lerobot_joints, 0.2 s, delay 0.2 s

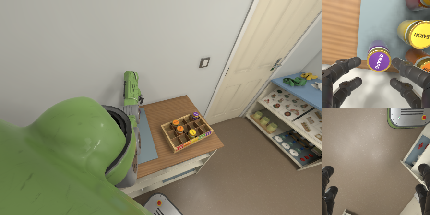R joints 30 -36 91 64 105 165 -15, 379 -370 1065, 0 0 -100, 0 100 0, 126, tips 18 -74 147, 18 74 147, -18 74 147, -18 -74 147. L joints 50 39 24 37 140 116 68, 461 662 994, 3 8 -100, -92 39 0, 46, tips 19 31 147, 18 -31 147, -18 -31 147, -18 31 146. Torso joints 822. Base. Head 42 47. Camera 92 54 1668, 51 46 -73, 67 -74 0
{"right_j1.pos": 30.2, "right_j2.pos": -36.5, "right_j3.pos": 91.1, "right_j4.pos": 63.7, "right_j5.pos": 104.8, "right_j6.pos": 165.0, "right_j7.pos": -15.4, "right_grip.pos": 100, "right_thumb_x.pos": 18.4, "right_thumb_y.pos": -73.8, "right_thumb_z.pos": 146.7, "right_index_x.pos": 18.4, "right_index_y.pos": 73.6, "right_index_z.pos": 146.7, "right_middle_x.pos": -18.4, "right_middle_y.pos": 73.6, "right_middle_z.pos": 146.7, "right_ring_x.pos": -18.4, "right_ring_y.pos": -73.6, "right_ring_z.pos": 146.7, "left_j1.pos": 50.2, "left_j2.pos": 38.9, "left_j3.pos": 23.6, "left_j4.pos": 36.9, "left_j5.pos": 139.9, "left_j6.pos": 116.0, "left_j7.pos": 68.3, "left_grip.pos": 37, "left_thumb_x.pos": 18.9, "left_thumb_y.pos": 31.0, "left_thumb_z.pos": 146.8, "left_index_x.pos": 18.4, "left_index_y.pos": -31.3, "left_index_z.pos": 146.8, "left_middle_x.pos": -18.4, "left_middle_y.pos": -31.1, "left_middle_z.pos": 146.5, "left_ring_x.pos": -18.4, "left_ring_y.pos": 30.9, "left_ring_z.pos": 146.2, "t1.pos": 821.5, "forward.pos": 0.0, "left.pos": 0.0, "turn_left.pos": 0.0, "pan.pos": 42.0, "tilt.pos": 47.1}

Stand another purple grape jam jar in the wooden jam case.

{"right_j1.pos": 30.3, "right_j2.pos": -36.4, "right_j3.pos": 91.0, "right_j4.pos": 63.6, "right_j5.pos": 104.9, "right_j6.pos": 165.0, "right_j7.pos": -15.4, "right_grip.pos": 100, "right_thumb_x.pos": 18.5, "right_thumb_y.pos": -73.8, "right_thumb_z.pos": 146.7, "right_index_x.pos": 18.4, "right_index_y.pos": 73.6, "right_index_z.pos": 146.7, "right_middle_x.pos": -18.4, "right_middle_y.pos": 73.6, "right_middle_z.pos": 146.7, "right_ring_x.pos": -18.4, "right_ring_y.pos": -73.6, "right_ring_z.pos": 146.7, "left_j1.pos": 50.5, "left_j2.pos": 38.3, "left_j3.pos": 21.5, "left_j4.pos": 37.4, "left_j5.pos": 141.8, "left_j6.pos": 112.6, "left_j7.pos": 69.9, "left_grip.pos": 37, "left_thumb_x.pos": 18.9, "left_thumb_y.pos": 31.1, "left_thumb_z.pos": 146.8, "left_index_x.pos": 18.4, "left_index_y.pos": -31.7, "left_index_z.pos": 146.9, "left_middle_x.pos": -18.4, "left_middle_y.pos": -31.4, "left_middle_z.pos": 146.6, "left_ring_x.pos": -18.4, "left_ring_y.pos": 30.7, "left_ring_z.pos": 146.1, "t1.pos": 821.5, "forward.pos": -0.1, "left.pos": 0.2, "turn_left.pos": 0.0, "pan.pos": 41.8, "tilt.pos": 47.1}
